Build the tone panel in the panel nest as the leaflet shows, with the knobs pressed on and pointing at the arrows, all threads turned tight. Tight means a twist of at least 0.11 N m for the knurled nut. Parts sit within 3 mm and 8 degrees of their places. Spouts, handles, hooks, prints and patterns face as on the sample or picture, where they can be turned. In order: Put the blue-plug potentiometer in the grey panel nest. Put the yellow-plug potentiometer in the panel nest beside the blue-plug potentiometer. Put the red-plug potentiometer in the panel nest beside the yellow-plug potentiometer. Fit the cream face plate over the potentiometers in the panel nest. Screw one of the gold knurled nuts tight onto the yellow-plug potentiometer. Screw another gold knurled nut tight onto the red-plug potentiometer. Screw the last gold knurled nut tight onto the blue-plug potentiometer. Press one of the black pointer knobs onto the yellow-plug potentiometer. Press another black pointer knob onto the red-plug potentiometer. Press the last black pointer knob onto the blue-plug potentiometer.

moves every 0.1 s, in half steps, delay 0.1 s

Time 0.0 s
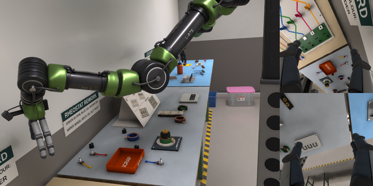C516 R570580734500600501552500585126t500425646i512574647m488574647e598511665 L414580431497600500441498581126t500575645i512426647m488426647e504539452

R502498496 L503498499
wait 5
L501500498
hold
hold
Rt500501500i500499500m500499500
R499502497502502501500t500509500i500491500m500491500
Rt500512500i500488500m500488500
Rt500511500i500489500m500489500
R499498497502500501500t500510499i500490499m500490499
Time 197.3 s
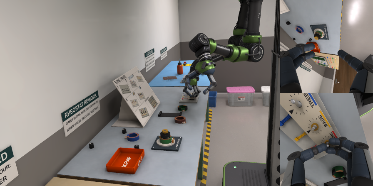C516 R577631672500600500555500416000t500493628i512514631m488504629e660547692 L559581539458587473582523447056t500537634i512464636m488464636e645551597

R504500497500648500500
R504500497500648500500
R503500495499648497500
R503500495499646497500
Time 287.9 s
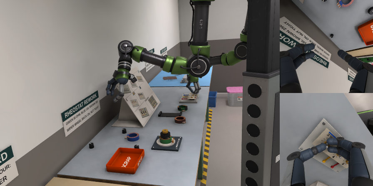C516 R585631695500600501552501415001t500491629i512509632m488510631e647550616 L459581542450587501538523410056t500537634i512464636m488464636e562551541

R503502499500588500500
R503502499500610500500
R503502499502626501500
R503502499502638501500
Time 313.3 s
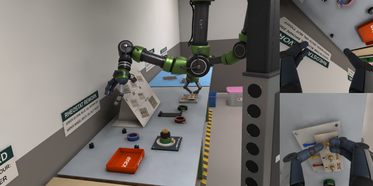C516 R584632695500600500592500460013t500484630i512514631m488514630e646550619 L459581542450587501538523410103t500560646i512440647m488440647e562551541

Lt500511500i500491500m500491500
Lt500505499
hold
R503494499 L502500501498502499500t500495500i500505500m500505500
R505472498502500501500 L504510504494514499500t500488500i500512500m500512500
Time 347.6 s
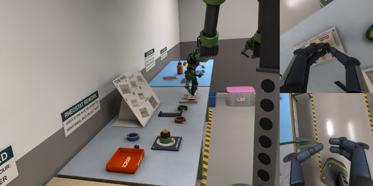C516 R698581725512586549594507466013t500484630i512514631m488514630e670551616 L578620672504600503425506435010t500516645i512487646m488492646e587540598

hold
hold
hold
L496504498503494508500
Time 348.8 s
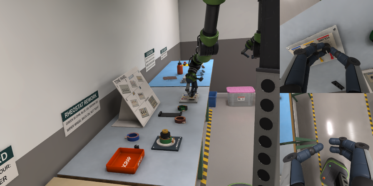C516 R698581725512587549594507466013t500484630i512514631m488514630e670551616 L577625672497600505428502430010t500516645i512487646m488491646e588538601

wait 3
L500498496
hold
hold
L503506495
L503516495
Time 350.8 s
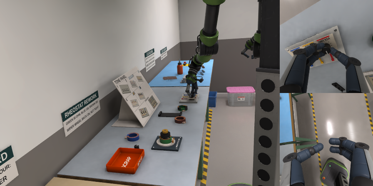C516 R698582726512587549594507466013t500484630i512514631m488514630e670551616 L577627672498600506428503430009t500516644i512487645m488492646e588538601

hold
L499498497500500500500
hold
hold
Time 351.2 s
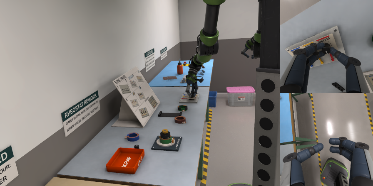C516 R698581725512586549594507466013t500484630i512514631m488514630e670551616 L577627672498600506428503430009t500515644i512487645m488491646e588538601

hold
Lt500482492i500515494m500515493
Lt500492498i500507498m500506498
Lt500501500i500499500m500499500
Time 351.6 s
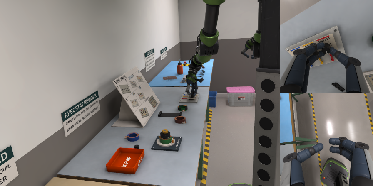C516 R698581725512587549594507466013t500484630i512514631m488514630e670551616 L577627672498600506428503430009t500515644i512487646m488491646e588538601

Lt500502500i500498500m500498500
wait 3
Lt500499499
hold
L500496496
L498490495t500499500
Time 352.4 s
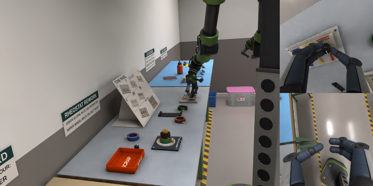C516 R698581725512587549594507466013t500484630i512514631m488514630e670551616 L577627672498600506428502430014t500518644i512485646m488489646e588538601

L499478493
L498468495i500501500
L500472496t500499500
L500482496t500498500i500502499
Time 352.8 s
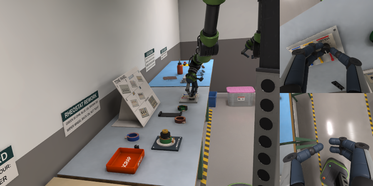C516 R698581725512587549594507466013t500484630i512514631m488514630e670551616 L577624672498600506428502430014t500517644i512484646m488488647e588539599

Lt500497500m500502499
Lt500497500i500502499
hold
Lt500502501i500499500m500503499
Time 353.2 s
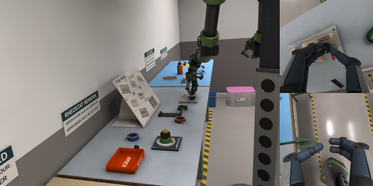C516 R698581725512587549594507466013t500484630i512514631m488514630e670551616 L577622672498600506428502430013t500516644i512484646m488488647e588539598

L498500499m500501500
L497502501t500498500i500502500m500503499
L497504501500500500500t500494498i500504499m500504498
L498506504t500496499i500503500m500503499
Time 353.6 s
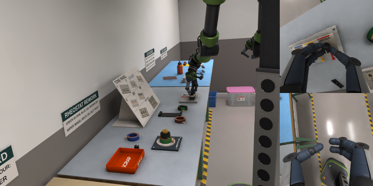C516 R698581725512587549594507466013t500484630i512514631m488514630e670551616 L577623672498600506428502430014t500517645i512484646m488488647e588539599

L499508502t500496498i500503499m500503499
L499508502i500504499
L500508500t500495499m500504499
L499506497
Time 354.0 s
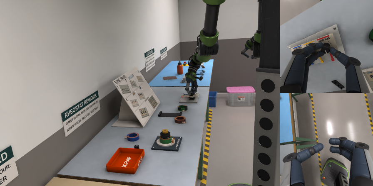C516 R698581725512587549594507466013t500484630i512514631m488514630e670551616 L577624673498600505428502430012t500516644i512484646m488489646e588538601

L499504497
Lt500495498
hold
hold
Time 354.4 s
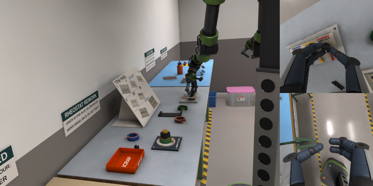C516 R698581725512587549594507466013t500484630i512514631m488514630e670551616 L577625673498600505428502430012t500516645i512484646m488490646e588538601

L501500498
L502504496
L500506496
L500506496t500494498i500504499
L499504497m500502499
L499504497i500503499
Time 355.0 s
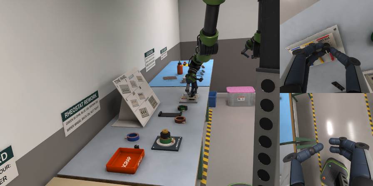C516 R698581725512587549594507466013t500484630i512514631m488514630e670551616 L577626672498600505428502430012t500516645i512485646m488490646e588538601

L501504498
L501504498
L501504498t500493497i500504499
Lt500492497m500503499
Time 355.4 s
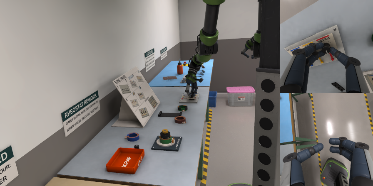C516 R698581725512586549594507466013t500484630i512514631m488514630e670551616 L577627672498600506428502430011t500516645i512485646m488490646e588537602

Li500505499
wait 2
L499500497t500496499i500502500m500501500
L500498496t500499500i500499500m500499500
Lt500501500i500498500m500498500
Lt500503500i500497500m500497500
Lt500504500i500496500m500496500
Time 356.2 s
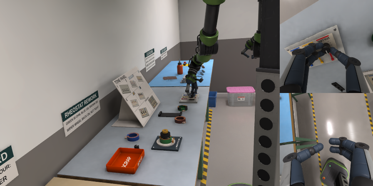C516 R698581725512587549594507466013t500484630i512514631m488514630e670551616 L577627672498600506428502430014t500517645i512484646m488489646e588538602

hold
Lt500501500i500499500m500493500
L499496497t500503500i500497500m500492500
L498476495t500503500i500497500m500491500
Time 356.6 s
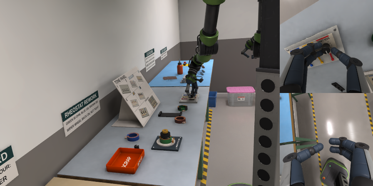C516 R698581725512587549594507466013t500484630i512514631m488514630e670551616 L577627672498600506428502430021t500521645i512481646m488485646e588538601

L493456487502498501500m500491501
L471450456512488504500m500495501
L447458419520476505500t500501500m500499500
L428472385527466509500m500501500
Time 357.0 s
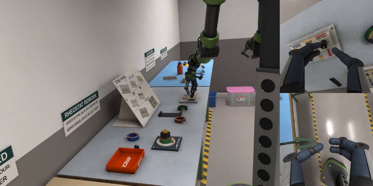C516 R698582726512587549594507466013t500484630i512514631m488514630e670551616 L573620667496599510432505426029t500524645i512478646m488476647e587544590

L417482371529462508500i500499500
L413490366529462508500
L412494368527462509500
L413496371523462507500
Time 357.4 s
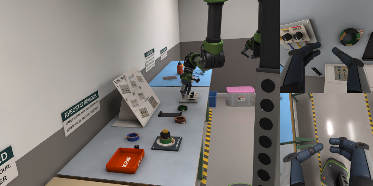C516 R698581725512586549594507466013t500484630i512514631m488514630e670551616 L560618648489596524447514416030t500524645i512477646m488477646e585550568

L413496371519460507500
L413498371515460505500
L415498372512460506500
L415500372509460505500
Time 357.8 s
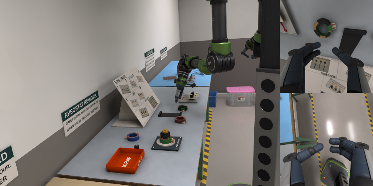C516 R698581725512587549594507466013t500484630i512514631m488514630e670551616 L545617626479593531467523408030t500524645i512477646m488477646e588551546

L415500372504460504500
L416500373500460504500
L416502373498458504500
L416504373496458503500
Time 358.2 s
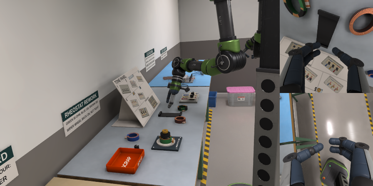C516 R698581725512586549594507466013t500484630i512514631m488514630e670551616 L531617605470591527489525404030t500524645i512477646m488477646e597549536

L416504373495458502500
L417504371494458499500
L417504371495460497500
L417506371496460494500
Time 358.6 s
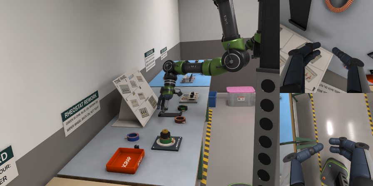C516 R698581725512586549594507466013t500484630i512514631m488514630e670551616 L517618583465592518513523404030t500524645i512477646m488477646e604548539

L418506369496460491500
L419508367496460487500
L419508367496462482500
L417510366497462479500
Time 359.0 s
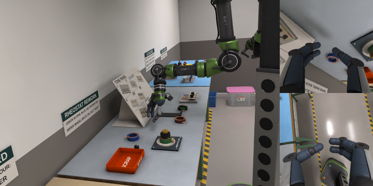C516 R698581725512586549594507466013t500484630i512514631m488514630e670551616 L502619557469595508538520410030t500524645i512477646m488477646e596550551

L418512365499462475500
L418514365499462470500
L422516366498464468500
L426518375498466468500
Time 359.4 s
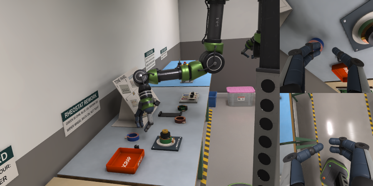C516 R698581725512586549594507466013t500484630i512514631m488514630e670551616 L491621537481598503557514419030t500524645i512477646m488477646e580551553

L435518389499468470500
L450516412498474477500
L465512435497482483500
L483508462
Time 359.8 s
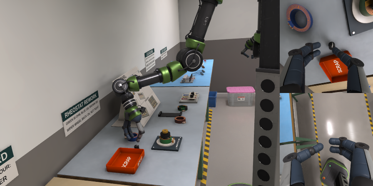C516 R698581725512586549594507466013t500484630i512514631m488514630e670551616 L480625518498600501573502432030t500524645i512477646m488477646e549543545

hold
hold
hold
hold
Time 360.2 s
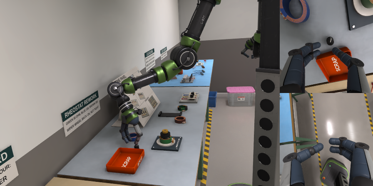C516 R698581725512586549594507466013t500484630i512514631m488514630e670551616 L479626516500600500574500433030t500524645i512477646m488477646e546541544

hold
hold
L502498501
L504498502
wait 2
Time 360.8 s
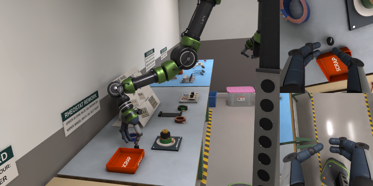C516 R698581725512586549594507466013t500484630i512514631m488514630e670551616 L479626516500600500574500433030t500524645i512477646m488477646e546542544

hold
L512502499500498500500
L519506498
L526514497
L524520497
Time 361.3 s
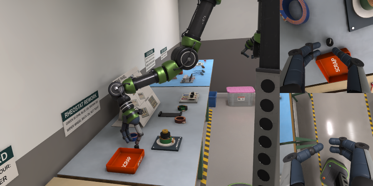C516 R698581725512586549594507466013t500484630i512514631m488514630e670551616 L480626516500600500574500433030t500524645i512477646m488477646e547542545

L517528497
L510530498
L504528500
L503522499
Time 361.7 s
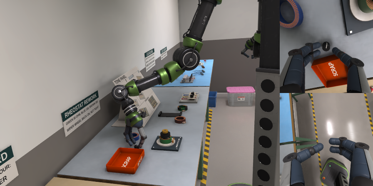C516 R698581725512586549594507466013t500484630i512514631m488514630e670551616 L483631516500600500574500433030t500524645i512477646m488477646e548542545

hold
L501504498500500500500
hold
hold
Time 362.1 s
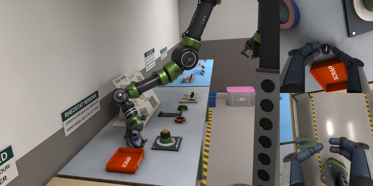C516 R698581725512586549594507466013t500484630i512514631m488514630e670551616 L483634516500600500574500433030t500524645i512477646m488477646e547542544

hold
Lt500496500i500504500m500505500
hold
Lt500496500i500504500
Lt500496500i500504500m500505500
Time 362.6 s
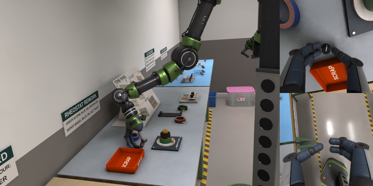C516 R698581725512586549594507466013t500484630i512514631m488514630e670551616 L483634516500600500574500433023t500521645i512480646m488481646e547542544

Lt500496500i500504500m500505500
Lt500496500i500504500
Lt500496500i500504500m500505500
Lt500501500i500504500m500501500
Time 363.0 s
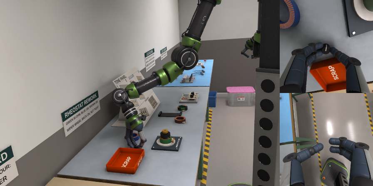C516 R698581725512586549594507466013t500484630i512514631m488514630e670551616 L483634516500600500574500433015t500517645i512484646m488485647e547542544

Lt500499500i500501500
Lt500490496i500506498m500507497
L501500498t500482492i500511496m500513495
Li500511495
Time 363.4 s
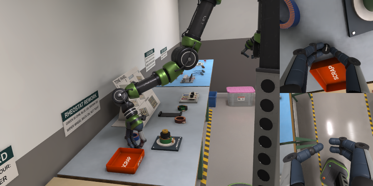C516 R698581725512586549594507466013t500484630i512514631m488514630e670551616 L483634516500600500574500433013t500516645i512485646m488486647e547542544

Lt500486494i500512495
Lm500512495
Li500512495
hold
L504490504500498500500
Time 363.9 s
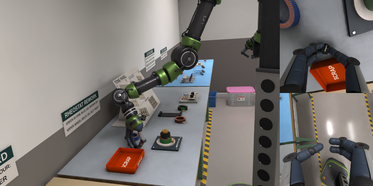C516 R698581725512586549594507466013t500484630i512514631m488514630e670551616 L483634516500600500574500433010t500513644i512486646m488487646e547542544

L506472514501496503500
L513458540502490510500
L520452575505480521500
L535456607509472527500i500513495m500513495
